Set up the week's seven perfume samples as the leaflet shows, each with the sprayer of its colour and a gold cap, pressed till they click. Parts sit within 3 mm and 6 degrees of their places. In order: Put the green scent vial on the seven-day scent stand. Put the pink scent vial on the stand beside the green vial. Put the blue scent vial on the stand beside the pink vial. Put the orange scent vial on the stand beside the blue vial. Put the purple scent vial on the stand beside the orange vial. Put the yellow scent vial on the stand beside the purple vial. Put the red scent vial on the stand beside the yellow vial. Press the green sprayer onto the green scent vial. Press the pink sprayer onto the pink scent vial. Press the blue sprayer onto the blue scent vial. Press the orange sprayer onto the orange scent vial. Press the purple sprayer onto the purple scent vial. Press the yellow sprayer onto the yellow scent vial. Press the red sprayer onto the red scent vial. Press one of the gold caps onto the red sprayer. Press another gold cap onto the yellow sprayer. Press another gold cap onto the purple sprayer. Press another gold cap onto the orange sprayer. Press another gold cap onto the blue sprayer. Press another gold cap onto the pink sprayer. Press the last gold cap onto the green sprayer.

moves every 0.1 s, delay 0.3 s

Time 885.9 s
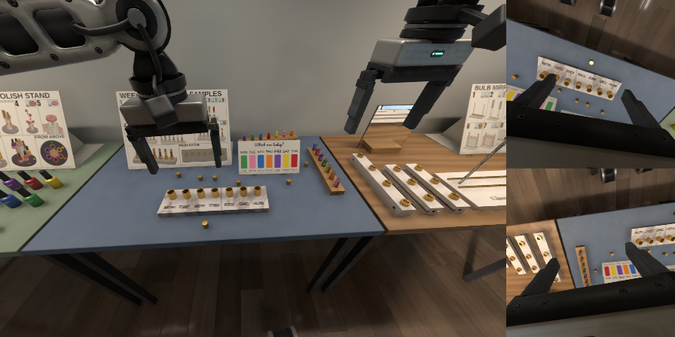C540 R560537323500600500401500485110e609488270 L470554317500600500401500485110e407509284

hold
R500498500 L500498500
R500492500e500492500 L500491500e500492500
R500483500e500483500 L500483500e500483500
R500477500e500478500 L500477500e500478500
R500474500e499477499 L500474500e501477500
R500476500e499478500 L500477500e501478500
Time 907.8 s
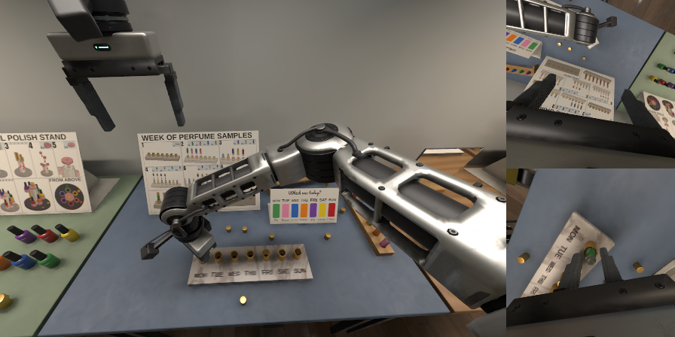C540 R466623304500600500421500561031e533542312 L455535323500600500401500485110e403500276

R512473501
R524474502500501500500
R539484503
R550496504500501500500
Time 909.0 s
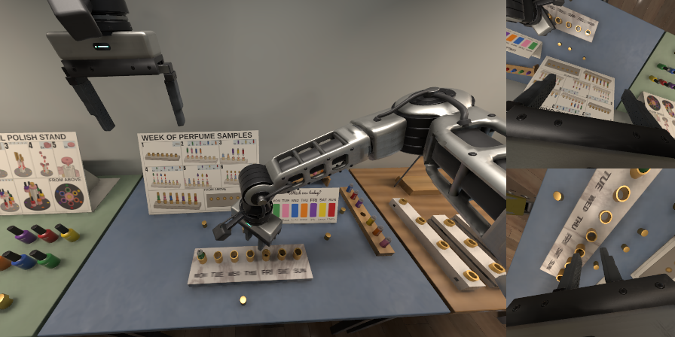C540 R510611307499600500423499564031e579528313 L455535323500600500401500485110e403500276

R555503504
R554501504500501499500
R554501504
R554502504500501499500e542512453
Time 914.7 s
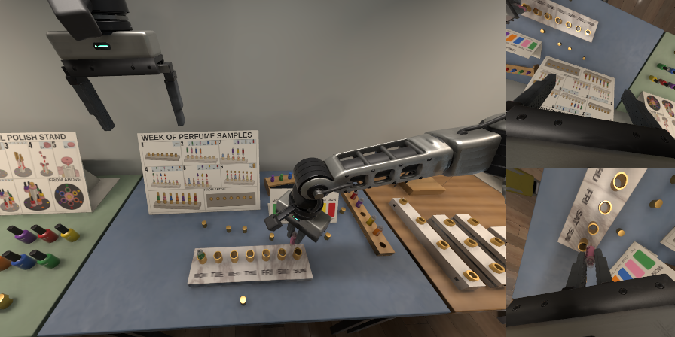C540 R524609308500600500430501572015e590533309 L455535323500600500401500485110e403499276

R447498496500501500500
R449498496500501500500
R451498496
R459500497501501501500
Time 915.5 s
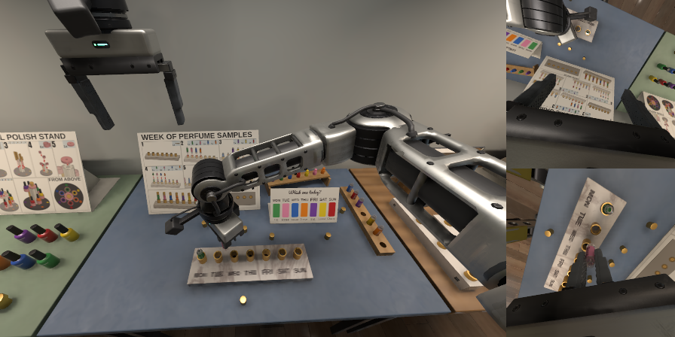C540 R480607305500600500433500574015e549537316 L455534323500600500401500485110e404499276

hold
hold
hold
R500508500
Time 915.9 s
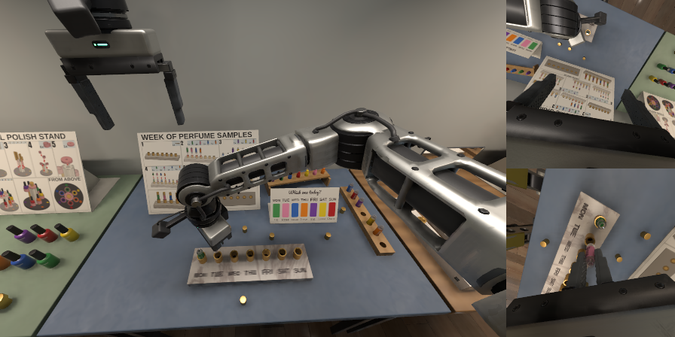C540 R477609305500600500433500574015e547538316 L455534323500600500401500485110e403499276

R500515500
R500516499
R500514500
R500515500
R500517500
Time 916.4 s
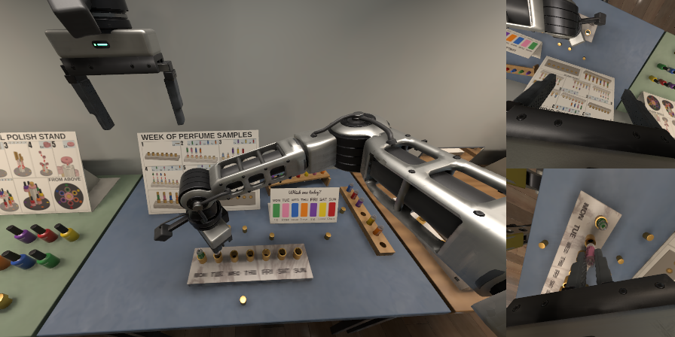C540 R477613305500600500433500574015e546540315 L455534323500600500401500485110e403499276

R500515500
R500512500
R500506500
hold
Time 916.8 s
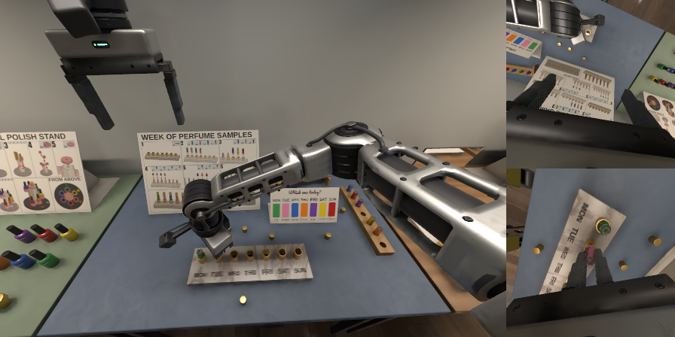C540 R477620304500600500433500574015e545544315 L455534323500600500401500485110e403499276

hold
R500501500499500500517
hold
R500500500500500500500
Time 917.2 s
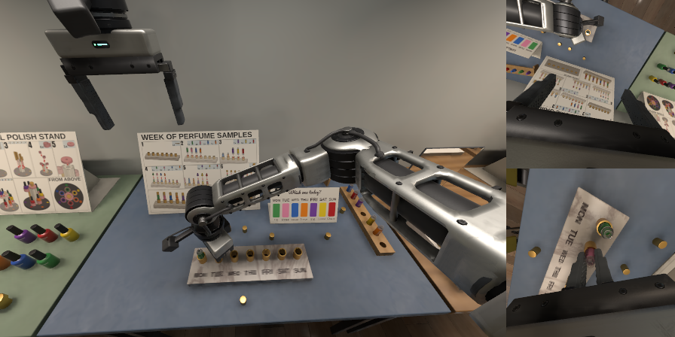C540 R477622305500600500433500574015e545545315 L455534323500600500401500485110e403499276

hold
R500494500
R500483500
R504474503
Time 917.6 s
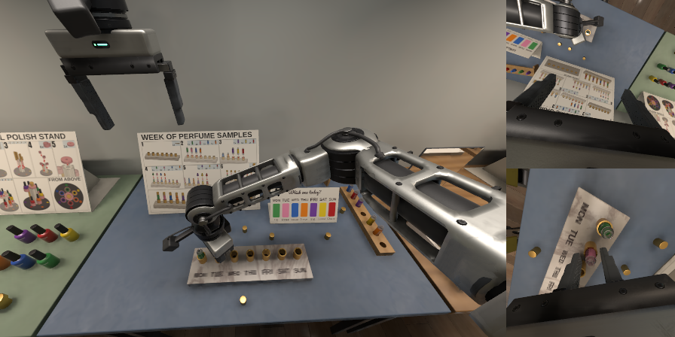C540 R477623304500600500433500574032e545545315 L455534323500600500401500485110e403499276

R513470508
R524473516
R536482523
R543488528500499500500
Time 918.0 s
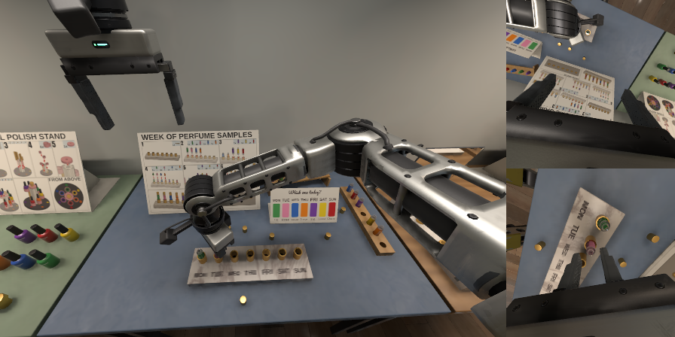C540 R480613306500600500433500574032e549539316 L455534323500600500401500485110e403499276

R545491529
R545492529500499499500e542489494
R545492529500499499500
R544491529500499500500
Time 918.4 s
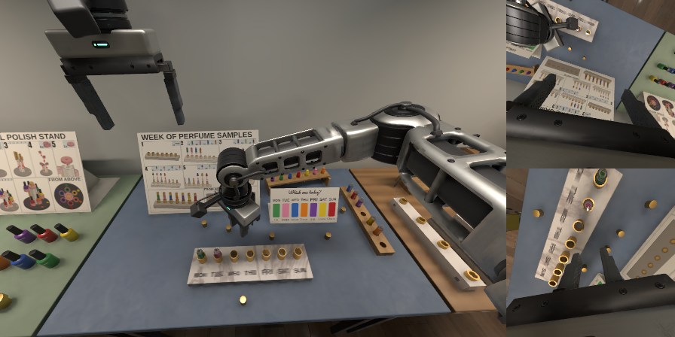C540 R498606317499600500432499573032e568535316 L455534323500600500401500485110e403499276

R545492529500499500500
R545492529
R545493529500499499500
R545494529
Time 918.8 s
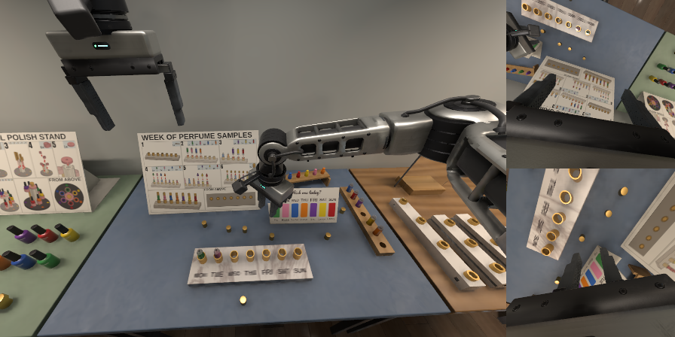C540 R518603330499600500431499572032e586532311 L455535323500600500401500485110e403499276

R545495529500499500500
R545496529500499500500
R546497528e514496490
R546500527500499499500
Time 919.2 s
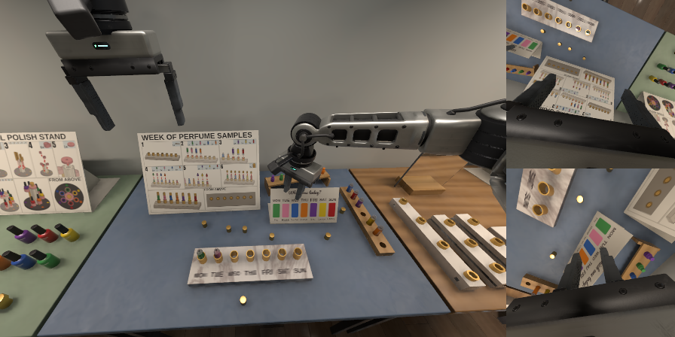C540 R538600343499600500430500571032e597531304 L455535323500600500401500485110e403499276

R546502527
R547505526
R547508525
R547512523
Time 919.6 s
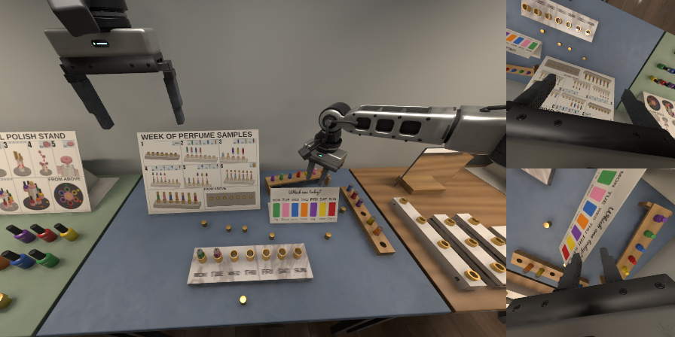C540 R558599355500600500429500570032e603530300 L455534323500600500401500485110e403499276

R547514521500501500500
R547517518
R545520516501502500500
R541521512501503499500
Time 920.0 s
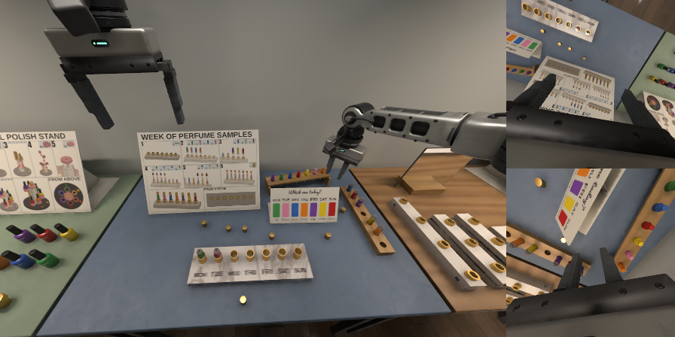C540 R579604365500600499429500571032e604534299 L455534323500600500401500485110e403499276

R535521509
R525519506501502500500
R515517503
R508512501500501499500
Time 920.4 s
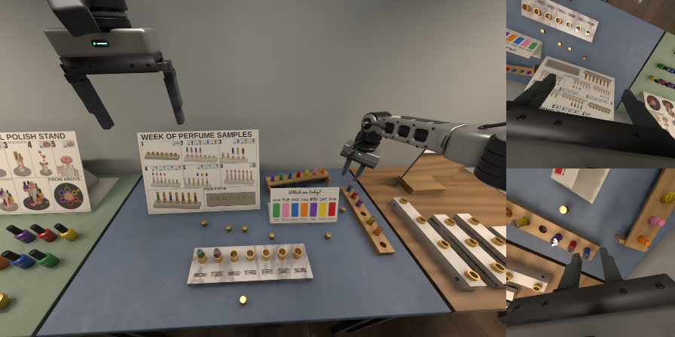C540 R598613370500600499432500573032e601539301 L455534323500600500401500485110e403499276

R503506500
R501501500
hold
hold
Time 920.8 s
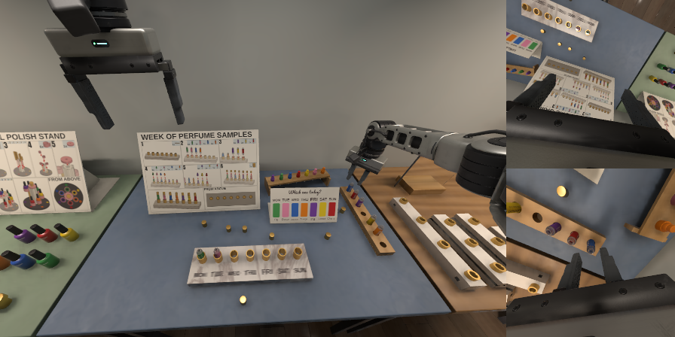C540 R602618371500600500433500574032e599543302 L455534323500600500401500485110e403499276

R499510500
R499519500
R499520501
R500516501
R500510500
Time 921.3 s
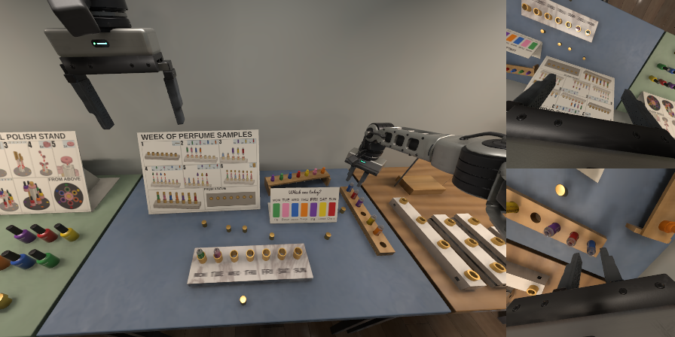C540 R602622371500600500433500574032e598545303 L455534323500600500401500485110e403499276

R499505500
hold
R500501500
hold
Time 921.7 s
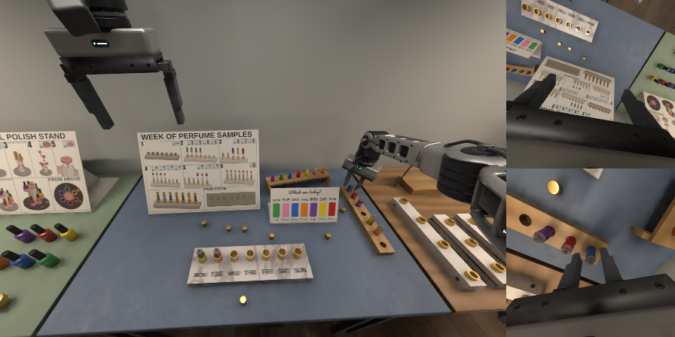C540 R602627371500600500433500574032e595548304 L455534323500600500401500485110e403499276

hold
R500500500500500500468
hold
hold
hold
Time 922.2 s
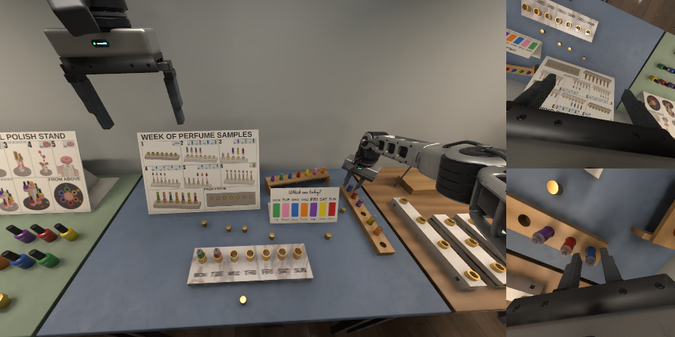C540 R602627371500600500433500574026e595548304 L455534323500600500401500485110e403499276

R500498500
R500486500
R499472500
R493466499
R485466498e511477494
